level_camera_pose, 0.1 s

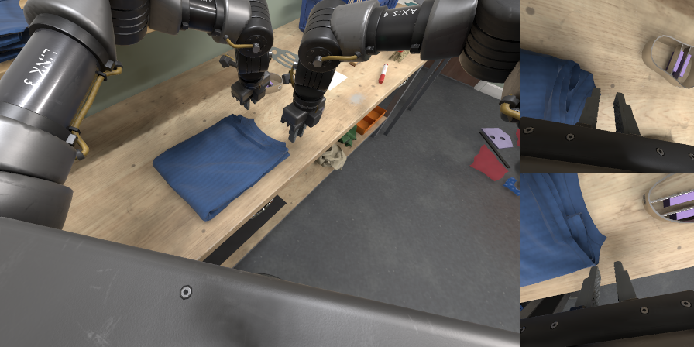R 104 458 427, -5 100 5, 74 0 67, 22. L -33 460 572, -6 93 36, 73 -21 66, 22. Base. Head 12 57. Camera 683, 0 84 54, 100 0 0
R526615357495600505574500567022 L492615393494593536573479566022 B500500500 E500500

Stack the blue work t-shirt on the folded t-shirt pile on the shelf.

R523614357495600505573500569022 L488615393493593536571479567022 B500500495 E499500
